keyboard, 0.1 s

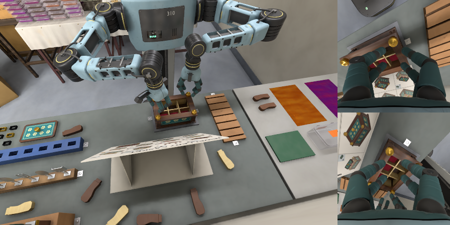R -44 535 413, 5 100 8, -67 -2 74, 31, tips 19 -24 131, 19 23 132, -19 23 131, -19 -23 131. L 92 559 511, -2 99 -10, 97 -1 -25, 30, tips 19 23 131, 19 -23 131, -19 -23 131, -19 23 131. Base. Camera 691, 0 82 57, 100 1 0

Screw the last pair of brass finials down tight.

R> f9 s1 q1 x1 L> f1
